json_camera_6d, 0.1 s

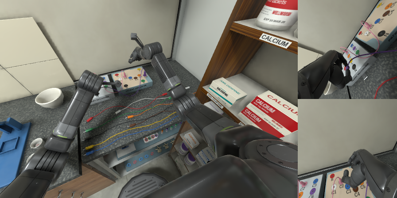R -119 -246 708, -71 37 60, 10 -79 60, 10, tips 18 29 107, 18 64 107, 6 43 74, -10 40 66, -21 39 59. L -289 -44 624, -34 55 77, 24 84 -49, 2, tips 18 -35 106, 19 -58 107, 7 -45 64, -10 -42 56, -22 -42 51. Base. Camera 537, 0 -66 -75
{"right": {"position": [-0.119, -0.246, 0.708], "rotation": [-0.699, -0.489, -0.522, 0.103, -0.791, 0.603], "gripper": 0.010, "thumb": [0.018, 0.029, 0.107], "index": [0.018, 0.064, 0.107], "middle": [0.006, 0.043, 0.074], "ring": [-0.010, 0.040, 0.066], "little": [-0.021, 0.039, 0.059]}, "left": {"position": [-0.289, -0.044, 0.624], "rotation": [0.910, -0.023, 0.413, 0.243, 0.838, -0.489], "gripper": 0.002, "thumb": [0.018, -0.035, 0.106], "index": [0.019, -0.058, 0.107], "middle": [0.007, -0.045, 0.064], "ring": [-0.010, -0.042, 0.056], "little": [-0.022, -0.042, 0.051]}, "base": [0.000, 0.000, 0.000]}

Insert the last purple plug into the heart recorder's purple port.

{"right": {"position": [-0.111, -0.242, 0.713], "rotation": [-0.692, -0.517, -0.504, 0.163, -0.792, 0.588], "gripper": 0.009, "thumb": [0.019, 0.029, 0.106], "index": [0.018, 0.064, 0.107], "middle": [0.006, 0.043, 0.074], "ring": [-0.010, 0.040, 0.065], "little": [-0.021, 0.040, 0.059]}, "left": {"position": [-0.288, -0.069, 0.629], "rotation": [0.926, -0.169, 0.337, 0.320, 0.824, -0.467], "gripper": 0.000, "thumb": [0.018, -0.039, 0.104], "index": [0.019, -0.056, 0.106], "middle": [0.007, -0.044, 0.063], "ring": [-0.011, -0.043, 0.056], "little": [-0.021, -0.041, 0.052]}, "base": [0.000, 0.000, 0.000]}
